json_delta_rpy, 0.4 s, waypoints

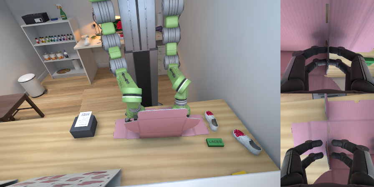R 500 -67 87, -26 1 -96, 6 100 0, 20, tips 19 -18 131, 18 18 131, -18 18 130, -18 -18 131. L 544 166 38, 32 -2 -95, 5 100 0, 0, tips 19 8 129, 18 -6 129, -18 -7 130, -18 8 130. Base. Camera 983 -28 683, -77 -1 -64, 6 99 -9

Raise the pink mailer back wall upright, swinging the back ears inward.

{"right": {"position": {"x": -3.1, "y": 0.0, "z": -2.1}, "rotation": {"roll": 0.3, "pitch": 4.6, "yaw": 0.0}, "thumb": {"thumb_x": 0.0, "thumb_y": 0.1, "thumb_z": 0.0}, "index": {"index_x": 0.0, "index_y": 0.0, "index_z": 0.1}, "middle": {"middle_x": 0.0, "middle_y": 0.5, "middle_z": -0.1}, "ring": {"ring_x": 0.0, "ring_y": -0.1, "ring_z": -0.1}}, "left": {"position": {"x": -3.6, "y": 1.1, "z": -8.9}, "rotation": {"roll": -0.6, "pitch": -5.9, "yaw": 0.0}, "thumb": {"thumb_x": 0.0, "thumb_y": -9.1, "thumb_z": -5.2}, "index": {"index_x": 0.0, "index_y": 18.3, "index_z": -12.4}, "middle": {"middle_x": 0.0, "middle_y": 19.3, "middle_z": -15.1}, "ring": {"ring_x": 0.0, "ring_y": -21.4, "ring_z": -15.7}}, "base": {"forward": -0.1, "left": 0.0, "turn_left": 0.0}}
